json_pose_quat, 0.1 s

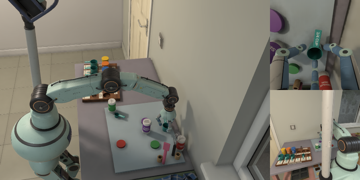R 669 -76 50, 0 0 -100, 87 -50 0, 53, tips 0 -35 147, 30 17 147, -30 17 147. Base. Camera 223 -1117 1344, 17 72 -67, 98 -19 4
{"arm": {"position": [0.669, -0.076, 0.050], "rotation": [0.002, 0.866, 0.500, 0.000], "gripper": 0.053, "thumb": [0.000, -0.035, 0.147], "index": [0.030, 0.017, 0.147], "middle": [-0.030, 0.017, 0.147]}, "base": [0.000, 0.000, 0.000]}

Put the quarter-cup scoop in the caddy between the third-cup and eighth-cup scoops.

{"arm": {"position": [0.668, -0.076, 0.048], "rotation": [0.003, 0.866, 0.500, 0.001]}}
